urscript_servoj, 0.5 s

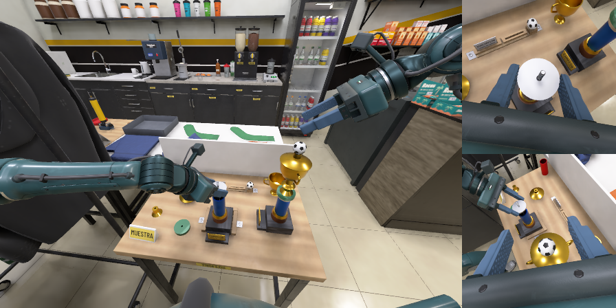R joints 91 80 -58 116 -60 71 -16, 416 -246 417, 42 64 -64, 84 -54 0, 74. L joints 94 33 -103 117 58 -41 -137, 452 -29 197, 39 -59 -71, -83 -55 0, 52. Torso joints 394. Base. Camera 116 -15 559, 81 -14 -57, -17 -99 0
servoj([1.5881, 1.4047, -1.0151, 2.0272, -1.0500, 1.2353, -0.2758]) # right
rq_move(84) # right
servoj([1.6444, 0.5818, -1.8019, 2.0496, 1.0197, -0.7207, -2.3847]) # left
rq_move(133) # left
set_torso([0.394])
set_base([0.000, 0.000, 0.0000])

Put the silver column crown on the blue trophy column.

servoj([1.5702, 0.5749, -1.8252, 2.0318, 0.9135, -0.6962, -2.3529]) # left
rq_move(100) # left
